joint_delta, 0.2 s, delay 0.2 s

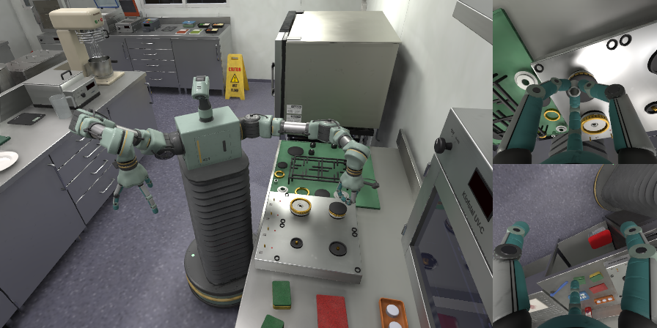R joints -21 134 38 96 -86 114 83, 416 -345 353, 0 0 -100, 0 100 0, 142, tips 0 -82 147, 71 41 147, -71 41 147. L joints 93 57 -81 75 -137 127 -48, 536 454 152, 0 0 -100, 94 -35 0, 14, tips 0 14 146, 13 -8 146, -13 -8 146. Torso joints 391. Base. Camera 1297 -248 1080, -76 26 -60, 35 93 -5

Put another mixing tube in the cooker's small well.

R500499500501500500500500 L491393520546499516643486t500489494i486509492m515508492 B500500500
